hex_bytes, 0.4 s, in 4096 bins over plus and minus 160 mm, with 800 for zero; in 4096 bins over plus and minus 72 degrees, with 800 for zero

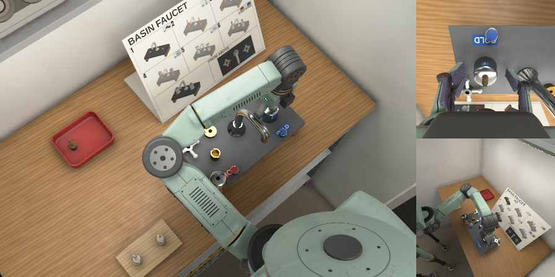R 234 1224 595, 0 100 0, -77 0 -64, 82. Base. Camera 1328, 4 92 38, 100 -5 0

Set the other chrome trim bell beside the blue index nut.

800800800800800800A6B800800800
